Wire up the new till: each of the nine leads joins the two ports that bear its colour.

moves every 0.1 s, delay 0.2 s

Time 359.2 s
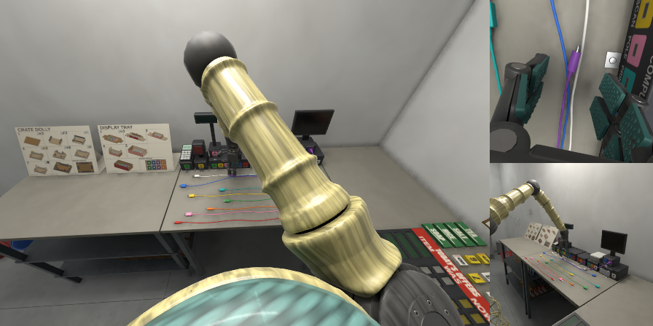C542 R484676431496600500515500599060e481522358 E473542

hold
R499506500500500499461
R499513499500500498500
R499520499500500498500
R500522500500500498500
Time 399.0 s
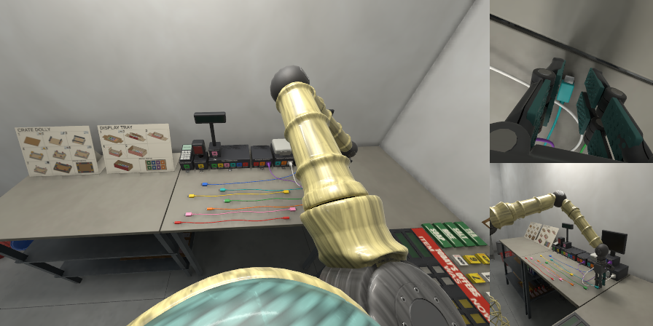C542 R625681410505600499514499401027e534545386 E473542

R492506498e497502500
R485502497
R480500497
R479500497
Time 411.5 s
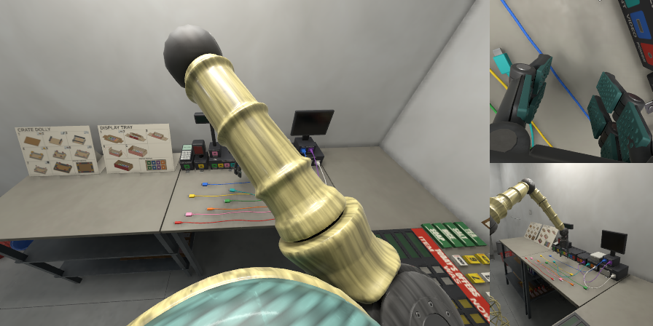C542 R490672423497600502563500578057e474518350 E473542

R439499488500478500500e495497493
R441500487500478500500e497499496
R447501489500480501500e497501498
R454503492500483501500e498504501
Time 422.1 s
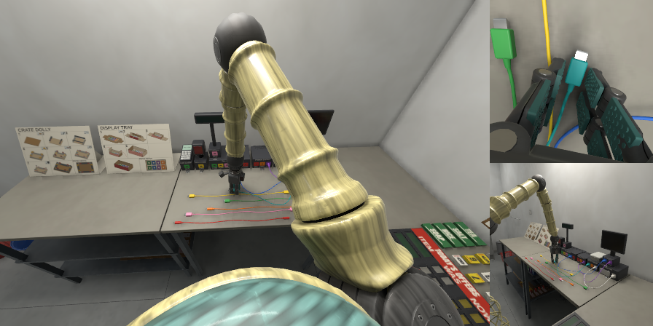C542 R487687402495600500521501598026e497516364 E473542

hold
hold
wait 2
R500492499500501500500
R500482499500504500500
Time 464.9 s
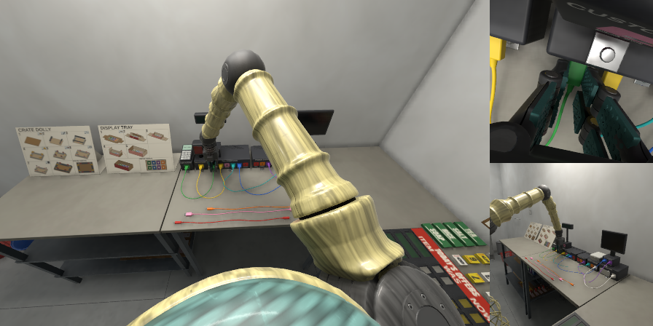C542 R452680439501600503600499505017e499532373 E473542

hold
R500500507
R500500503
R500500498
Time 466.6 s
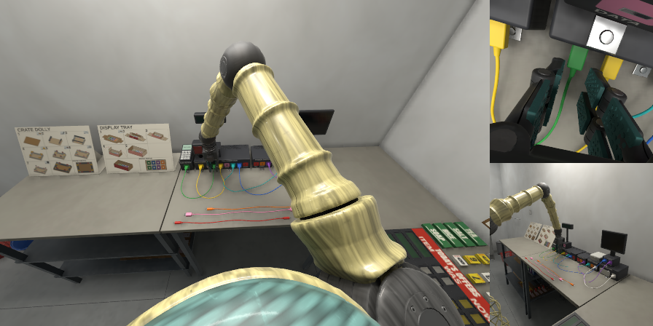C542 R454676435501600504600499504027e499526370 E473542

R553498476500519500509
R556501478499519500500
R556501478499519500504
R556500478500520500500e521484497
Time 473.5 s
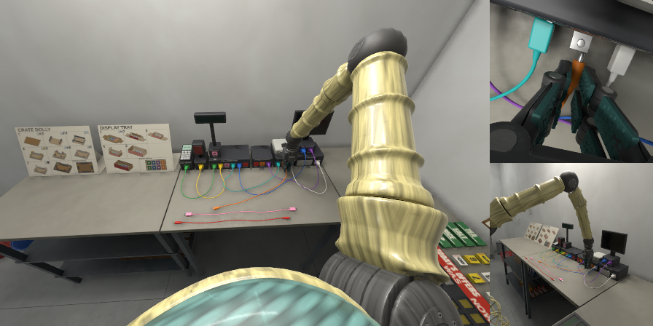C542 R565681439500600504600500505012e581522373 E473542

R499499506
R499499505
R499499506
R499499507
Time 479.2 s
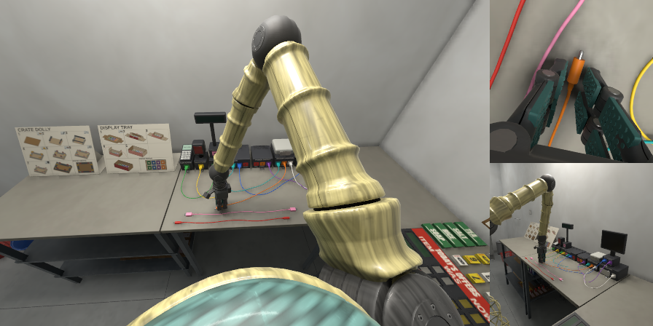C542 R471687375496600497466501594022e517518372 E473542

R500501500500500500479
hold
hold
hold
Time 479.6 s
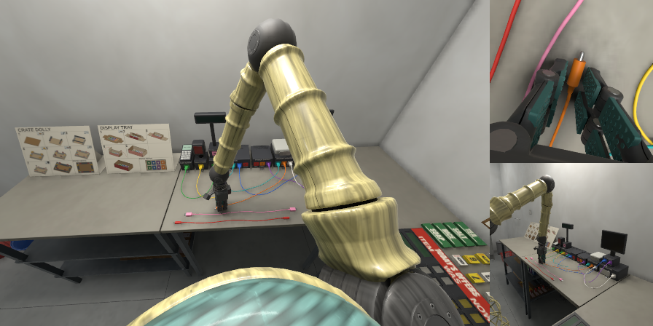C542 R471688376496600498466501594021e516518372 E473542

hold
hold
R500491500500501500500e509495499
R500480500500504500500e516487497
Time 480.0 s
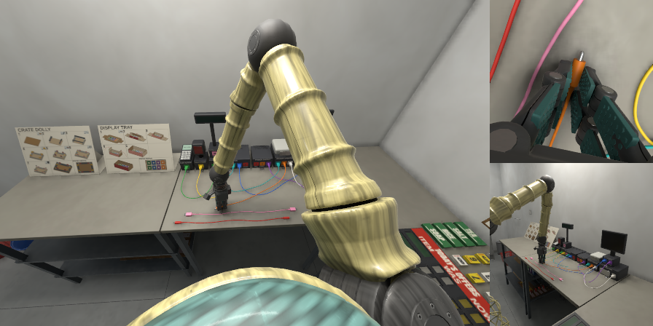C542 R471688376496600498466501594012e516518372 E473542

R500472500500510500500
R502470501500515500500
R511479509500518500500
R521490520500520500500
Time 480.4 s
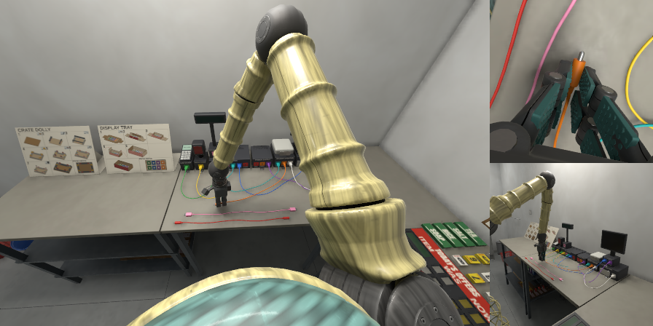C542 R471678376495600499479500598012e522510368 E473542

R531495530499524500500
R539496536500528500500
R542495538500531500500e531498502
R542494538500532499500e530499502
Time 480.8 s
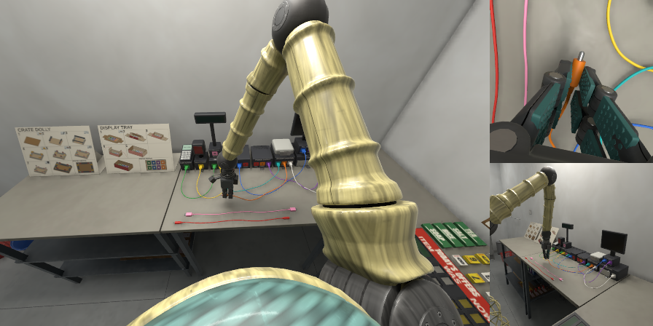C542 R481674386495600499510501599012e529507368 E473542

R542495539500532499500e526499501
R542497539501531499500e523500501
R543498540501532499500e521502501
R542498539501532500500
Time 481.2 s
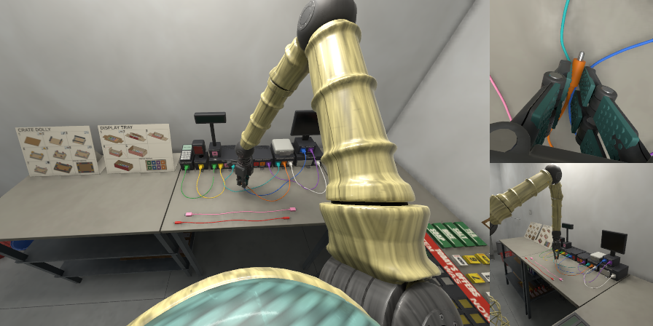C542 R503672405496600502561501579012e547507370 E473542

R542499538500532500500
R541500537500531499500
R537500533500527499500
R529501528501523499500
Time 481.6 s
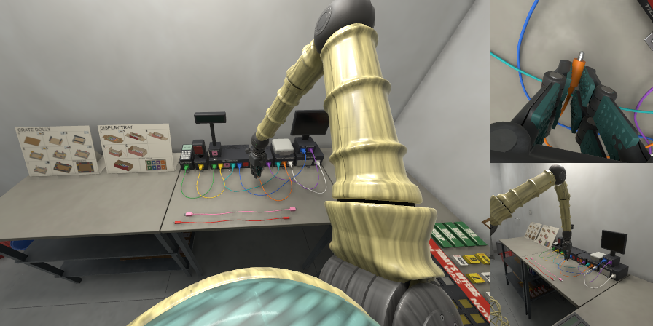C542 R519672420497600503588501547012e554509370 E473542

R517509522501520499500
R507517517501517499500
R501520513501511500500e493519511
R499517510500505500500
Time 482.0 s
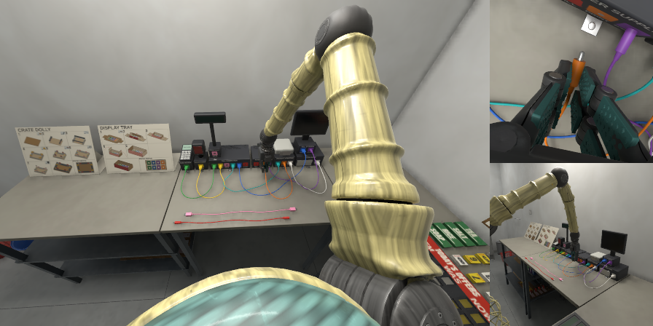C542 R530675432500600504599500513012e556513373 E473542

R500509505500502500500
R500502501
hold
hold
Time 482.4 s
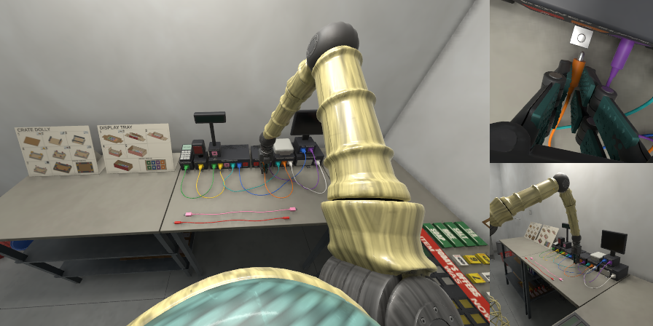C542 R530681436500600504600500505012e554519376 E473542

hold
hold
R499500504
R498499508
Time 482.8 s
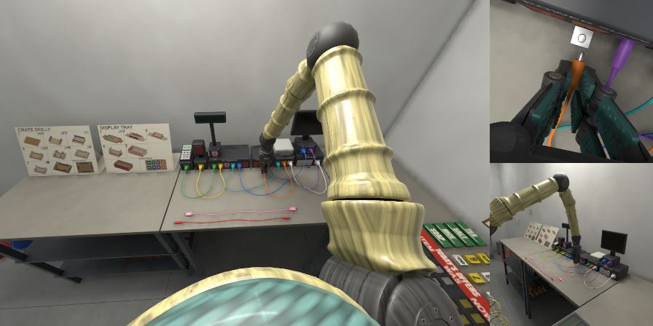C542 R530681436500600504600499505012e554519376 E473542

R499499510
R499500510
R499500507
R499499506
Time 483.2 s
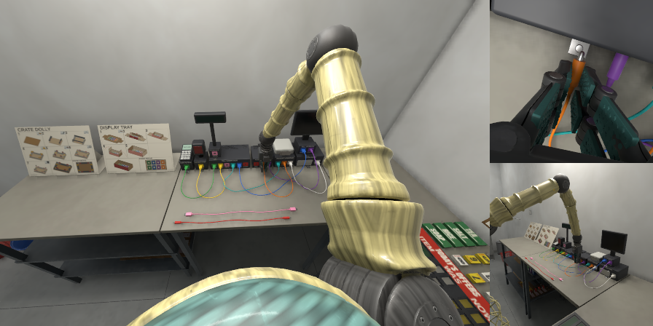C542 R530681440500600504600499505012e555521378 E473542

R499499505
R499499506
R500499508
R500499509
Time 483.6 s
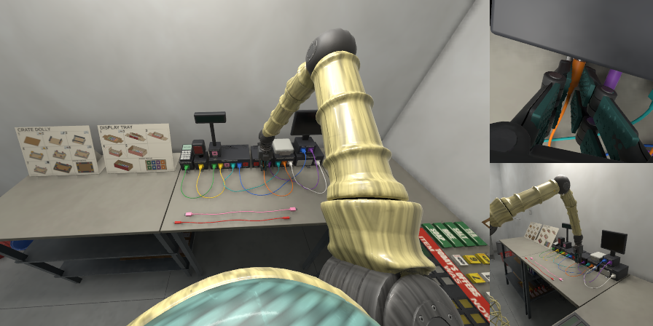C542 R529681442500600504600499506012e555522378 E473542

R500500509
R499500509
hold
hold
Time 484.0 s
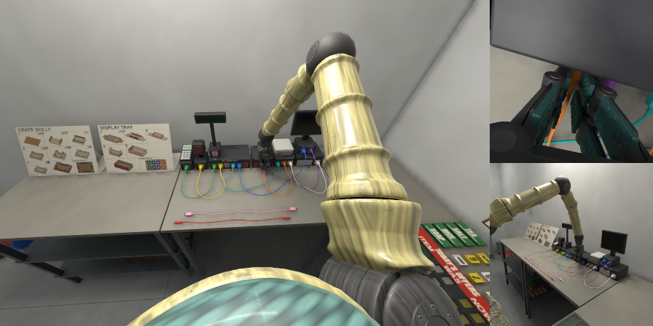C542 R529681444500600503600499506012e556524380 E473542

R500500503
R501500498
R501499497
R500499497
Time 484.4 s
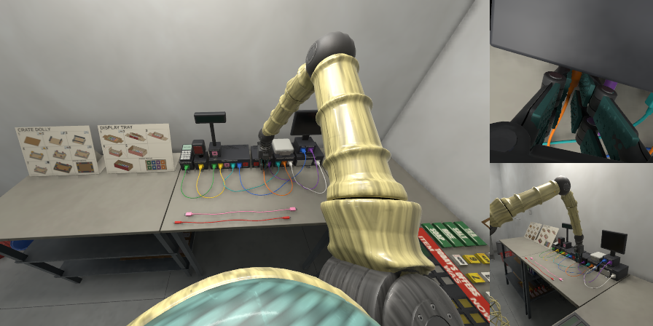C542 R529681444500600504600500506012e555524379 E473542

hold
hold
R500499497500500500510
hold
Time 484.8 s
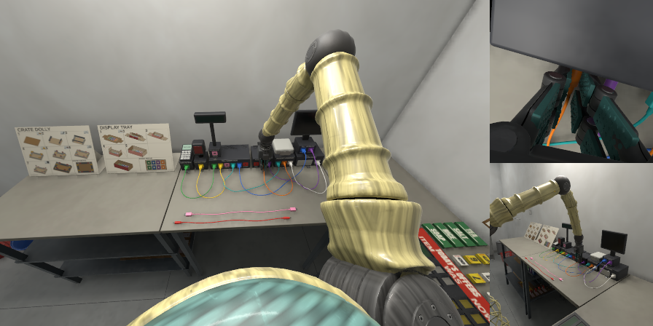C542 R529681443500600504600499506012e555523378 E473542

hold
hold
R500497497
R500491491
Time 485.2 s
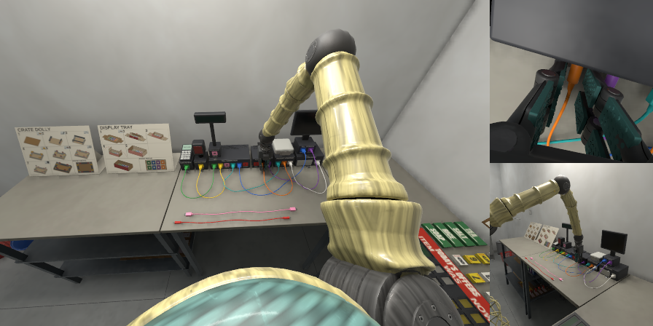C542 R529681443500600504600499506022e555523378 E473542

R500483484500501500500
R500477477500502500500
R502480473500506500506
R505490470499513500500
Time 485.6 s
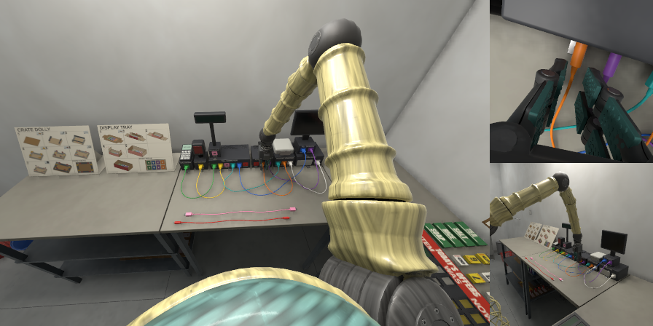C542 R530674436500600505600500504022e555515374 E473542

R508498464499520500510
R509501456500525500500
R511500451500528499507
R511500448499530499500
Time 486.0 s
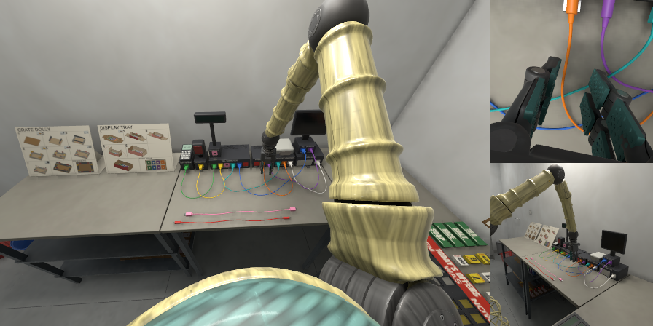C542 R533672420501600505597500476035e547505368 E473542

R511501448499530500507
R512503449499530500500
R512504449499529500507
R511504448500529500500
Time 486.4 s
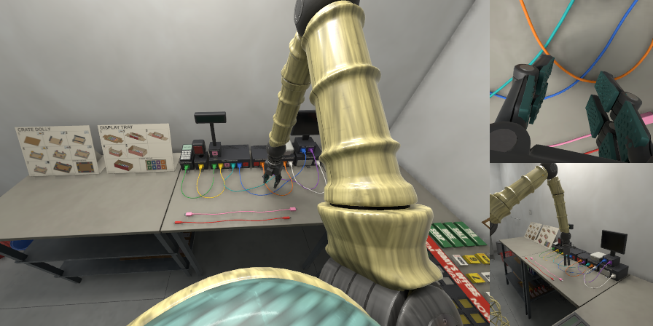C542 R538672401503600504580499440050e540500364 E473542

R512504448500530500503
R512504449499529500500
R511504452499527500500
R510503458499524500500
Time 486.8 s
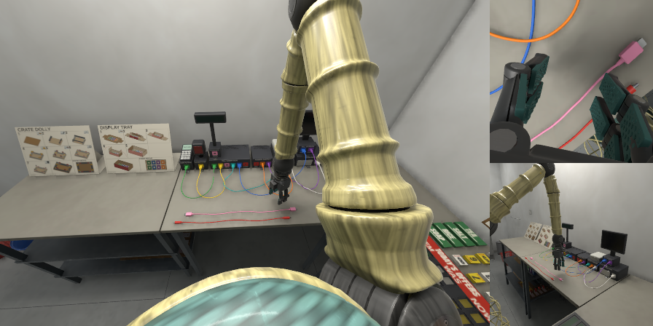C542 R543674378505600502545500411060e536497362 E473542

R507503466499520500500
R505502476499514500500
R503501486499508500500
hold
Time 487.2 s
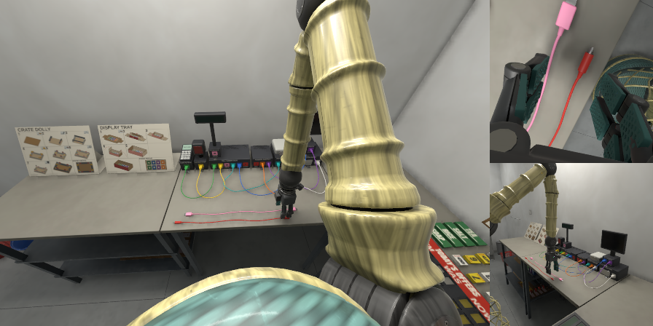C542 R547675360505600500510499401060e540497362 E473542

R500500499
hold
hold
R501507500500501499461
R501515500e498515513
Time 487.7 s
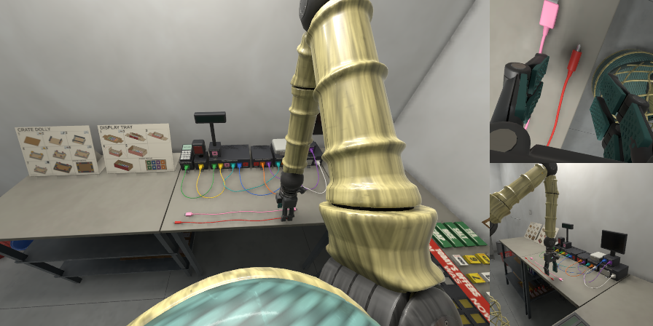C542 R547675358505600499508499400060e541497362 E473542

R501521501500502500500e502522517
R501523501e504524517
R500520499500501500500e503521514
R499513499e503515510
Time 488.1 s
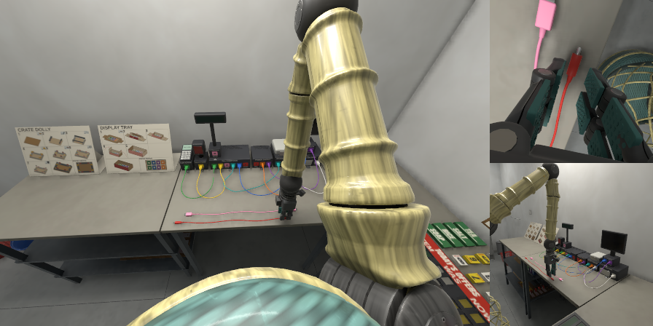C542 R548681359506600499506498400021e541504367 E473542

R500506500e502507505
Re501502501
R500501499
R500501500500500500479
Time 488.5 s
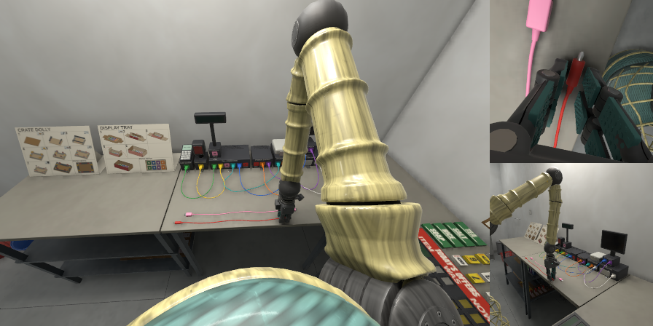C542 R548688359506600499505499400021e542510372 E473542

hold
hold
hold
hold
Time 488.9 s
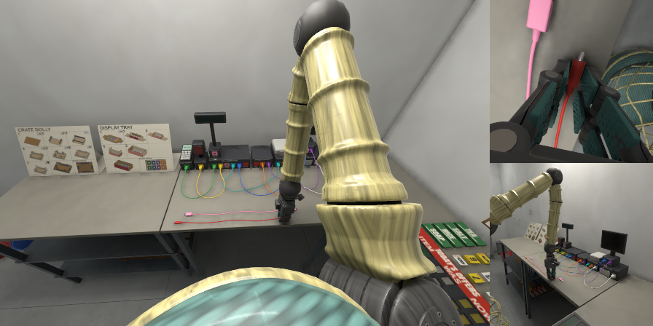C542 R548688359505600499505499400012e542510372 E473542

hold
R500491499
R500482499500498500500
R499474499500492500500
R499471501500487500500
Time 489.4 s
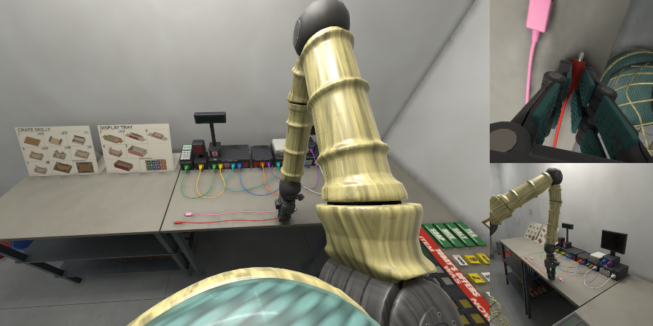C542 R548685358505600499505499400012e542506369 E473542

R495479511500485500500
R491490523500484500500
R486495536500481499500
R482496545500477500500
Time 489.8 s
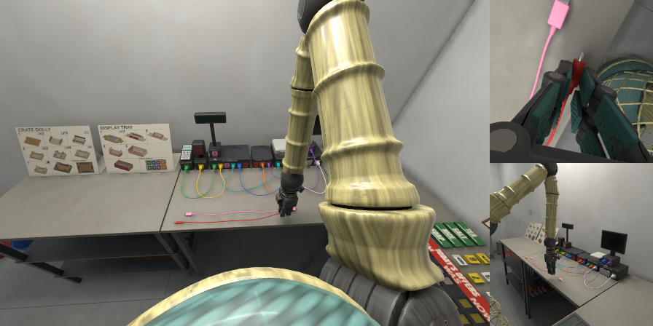C542 R547676361505600500521499402012e540498363 E473542

R479496549500474500500
R479495552501472500500
R479495553501472500500e503504504
R479496553500472501500e511507507
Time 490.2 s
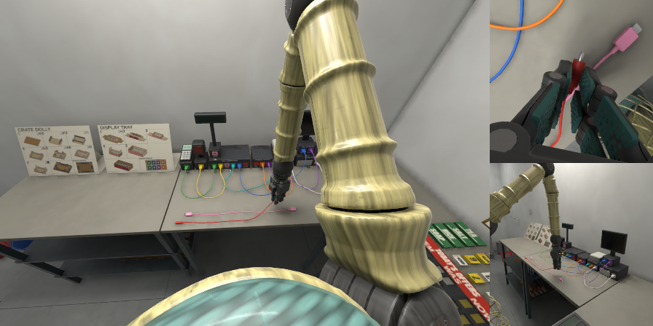C542 R539674382505600501558498418012e532497362 E473542

R480496553500472501500e512510509
R479497553501472500500e514512511
R479498552501473500500e516516513
R480499550501473501500
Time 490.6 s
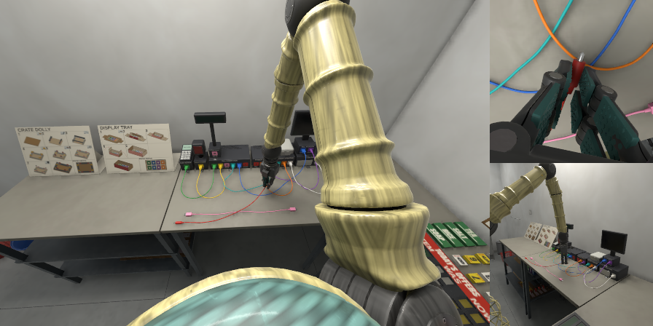C542 R531672403503600502584499446012e535500364 E473542

R483500543501477501500
R487502535501481500500
R491510525501484500500
R495518517501486501500
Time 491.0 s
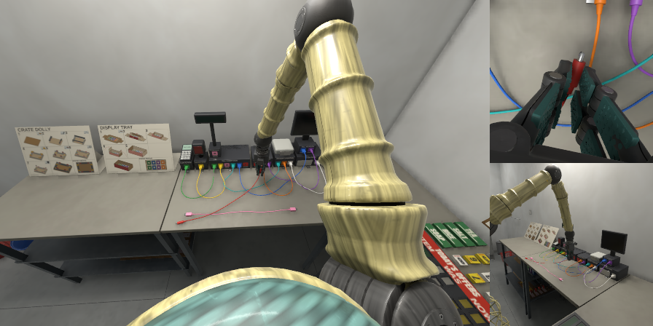C542 R522672425502600504599499483012e543508370 E473542

R498520512500491501500
R500516509500496500500
R500508505
R499502501501499500500
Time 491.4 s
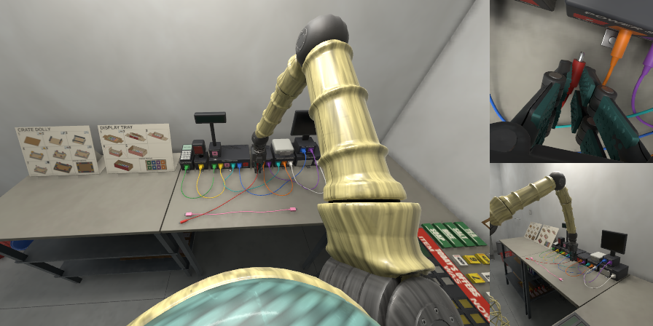C542 R520680434500600504600500504012e546519376 E473542

hold
hold
hold
R499500504
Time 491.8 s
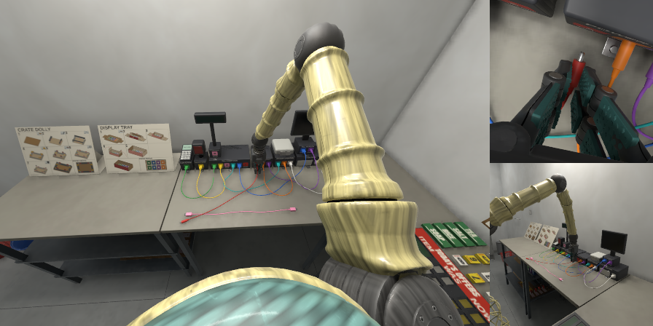C542 R520681435500600505600500505012e546520377 E473542

R499499508
R499499509
R499499509
R499499508
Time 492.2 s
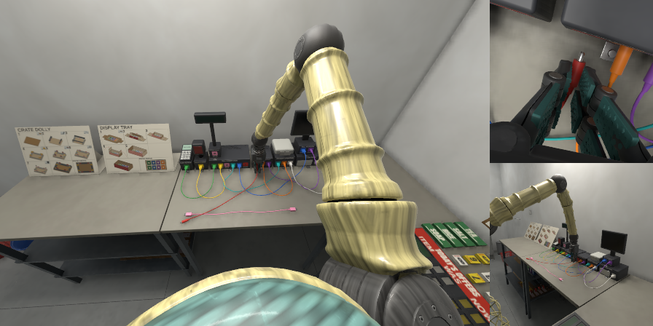C542 R520681438500600504600499505012e547521378 E473542

R499500506
R500500505
R500499506
R499499508
